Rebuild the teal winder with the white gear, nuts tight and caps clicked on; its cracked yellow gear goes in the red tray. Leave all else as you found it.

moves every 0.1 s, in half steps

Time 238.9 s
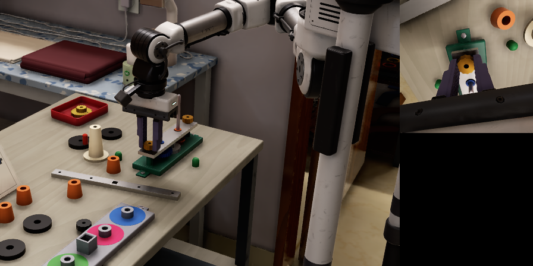C525 R478666579501600500414500551023e551596631

R500500500498616502500
R500500500498616500500
R500500500498616500500
R500500500498616500500
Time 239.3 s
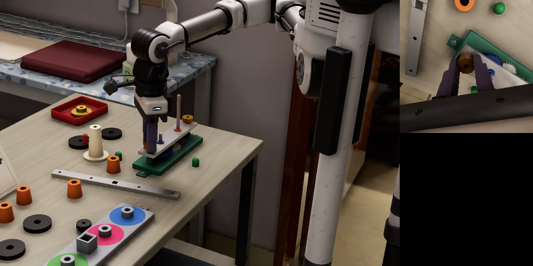C525 R478666579500600500470500595023e551595631

R500500500498616500500
R500500500498616500500
R500500500498616500500
R500500500498618500500e504502502
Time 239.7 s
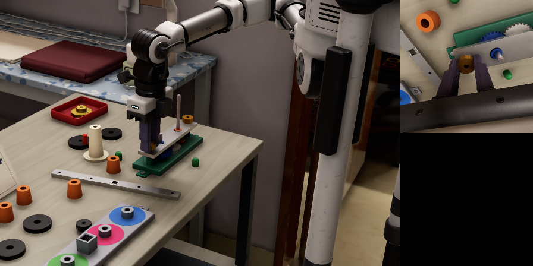C525 R478666579500600500550500586023e551594631

R500500500498618500500
R500500500498616500500
R500500500498616500500
R500500500498616500500
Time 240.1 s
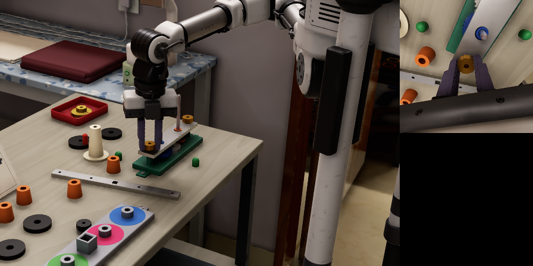C525 R478666579500600500600500510023e550593631

R500500500498616500500
R500500500498616502500
R500500500498592502500e506506502
R500498500498546500500
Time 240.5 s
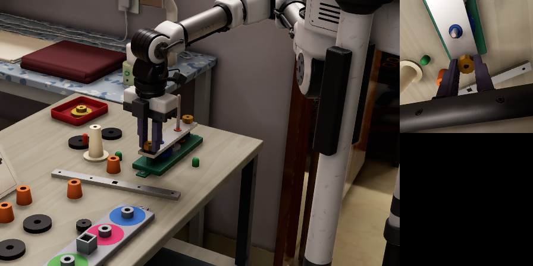C525 R478666579500600500582500443023e550593631

hold
R500498500500502500500
hold
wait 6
R500498500500500500511
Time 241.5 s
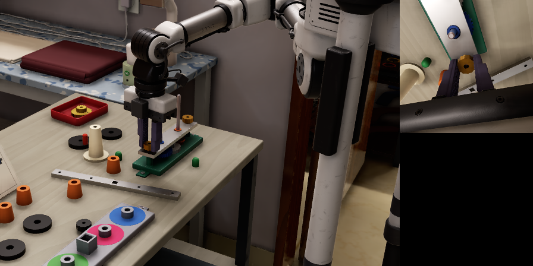C525 R478666579500600500581500441023e551593631

hold
hold
hold
hold
hold
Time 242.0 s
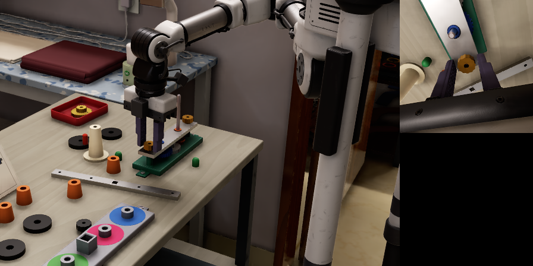C525 R478666579500600500581500441034e551593631

R500500500500476500500
R500500500500434500500
R500500500500404500500
R500500500500394502500
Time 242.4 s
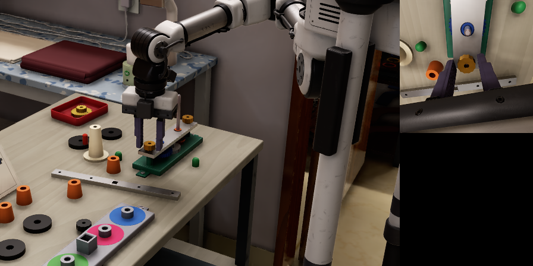C525 R478666579500600500597500477034e551593631

R500500500500394502500
R500500500502392500500
R500500500502392500500
R500500500502392500500e504510504
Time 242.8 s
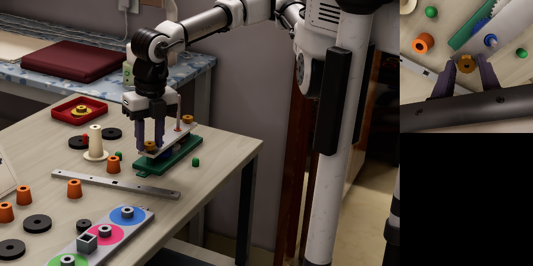C525 R478666579500600500581500559034e551593631

R500500500500392500500
R500500500500392500500
R500498500500394500500
R500498500500394502500
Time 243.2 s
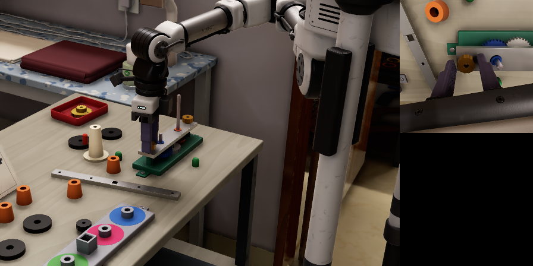C525 R478666579500600500517500599034e551595631

R500500500502392502500
R500500500502392500500
R500500500502392500500
R498500500500392500500e502508502
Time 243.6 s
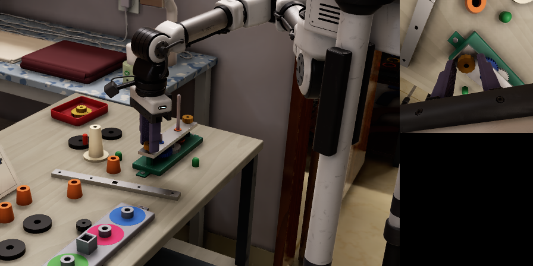C525 R478666579500600500443500582034e551595631

R500500500500392500500
R500500500500392500500
R500500500502392500500
R500500500502394500500
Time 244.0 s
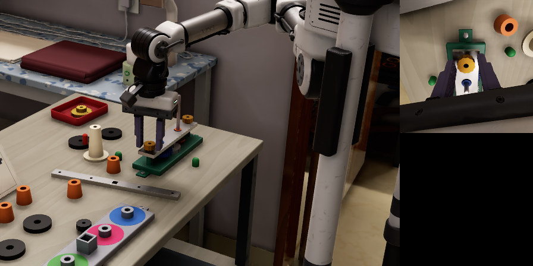C525 R478666579500600500404500528034e551596631

R500500500500394500500
R500500500500392500500e502512502
R500500500500392500500
R500500500502392500500
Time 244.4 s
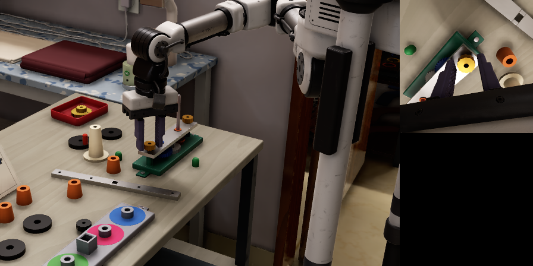C525 R478666579500600500417500444034e551597631

R500500500502392500500
R500500500500392500500
R500500500500394500500
R500500500500394500500
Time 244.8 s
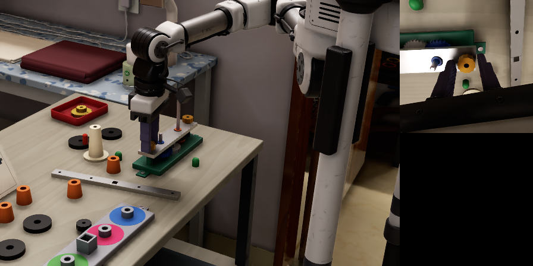C525 R478666579500600500479500402034e551597631

R500500500500416500500
R500500500500456500500
hold
hold
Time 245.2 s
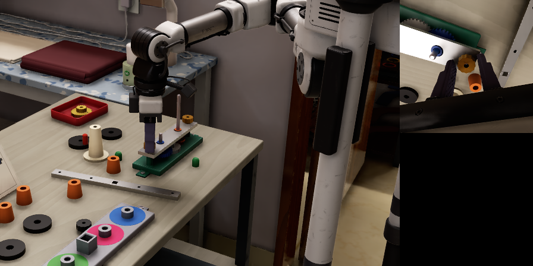C525 R478666579500600499508499400034e551597631

R500500500500500500466
hold
hold
hold
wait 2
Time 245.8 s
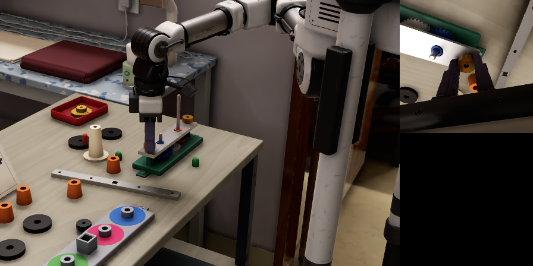C525 R478666579500600499508499400023e551597631

R500500500500526500500e500506500
R500500500500570500500
R500500500500602500500
R500500500500614500500
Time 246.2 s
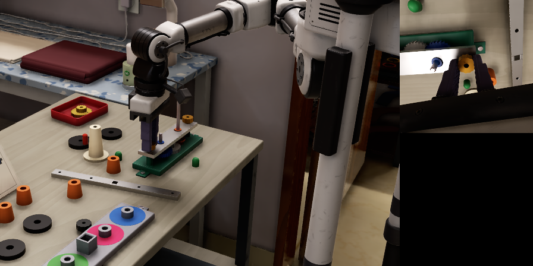C525 R478666579500600500457500410023e551597631

R500500500500616500500
R500500500498616500500
R500500500498616500500e504504502
R500500500498616500500
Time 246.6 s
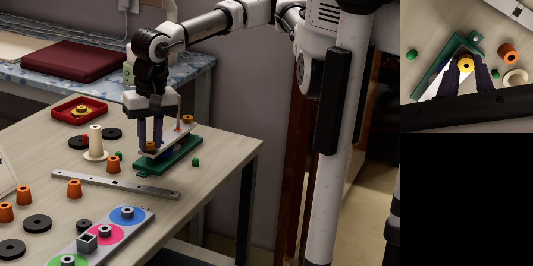C525 R478666579500600500404500471023e551596631

R500500500498616500500
R500500500498616500500
R500500500498616500500
R500500500498616500500
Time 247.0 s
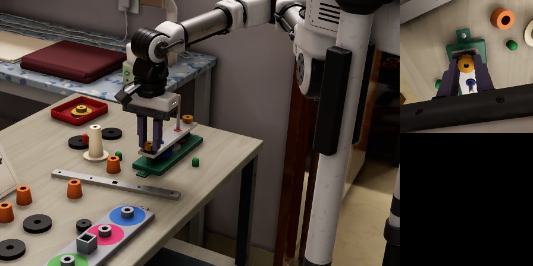C525 R478666579500600500409500542023e551596631

R500500500498616500500e502502500
R500500500498616500500
R500500500498616500500
R500500500498616500500
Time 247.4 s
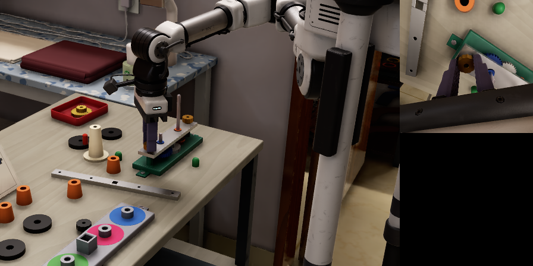C525 R478666579500600500480500598023e551595631

R500500500498616500500e498502498
R500500500498616500500
R500500500498616500500
R500500500498616500500
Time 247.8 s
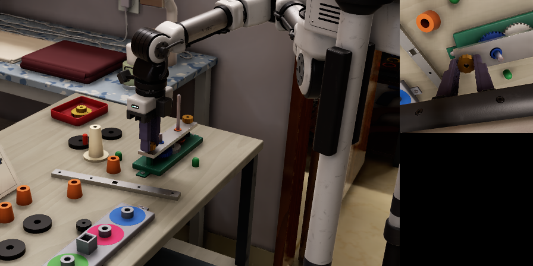C525 R478666579500600500559500581023e551595631

R500500500498616500500
R500500500498616500500
R500500500498616500500e504502502
R500500500498616500500
